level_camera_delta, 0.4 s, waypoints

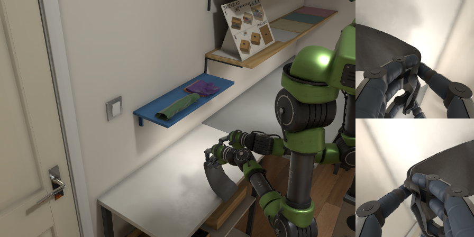R 207 929 1320, -54 76 37, 45 63 -63, 0, tips 0 -9 146, 12 5 148, -12 5 148. L 150 928 1246, -32 74 59, -65 -62 43, 0, tips 0 8 147, 12 -4 148, -12 -5 148. Camera 1093, 1 50 87, 100 -1 0

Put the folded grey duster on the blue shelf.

R487549510498500499500t500514493i500489495m500488495 L486549509498500498501t500485493i500513494m500511495
